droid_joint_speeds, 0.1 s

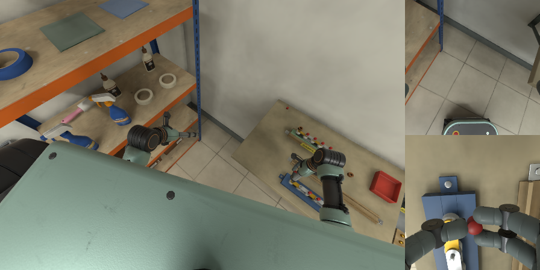R joints -1 22 89 21 -87 24, 417 -372 925, 2 -1 -100, 91 -42 2, 4, tips 0 -12 129, 12 9 131, -12 8 130. L joints -28 4 138 12 -72 96, 393 204 1095, 60 -17 -78, -2 -98 20, 126, tips 0 75 145, 12 -74 147, -12 -74 147. Torso joints 945. Base. Camera 112 17 1687, 44 13 -89, 29 -96 0

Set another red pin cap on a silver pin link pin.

[-0.42, 0.67, 0.16, 0.66, 0.29, 0.09, 1.00, 0.000, 0.000, 0.000, 0.000, 0.000, 0.000, 0.000, 0.000, 0.000, 0.00, -0.01, 0.00, 0.00, 0.00, -0.01, 0.00, 0.000, 0.000, 0.000, 0.000, 0.000, 0.000, 0.000, 0.000, 0.000, 0.000, 0.000, 0.000, 0.00]
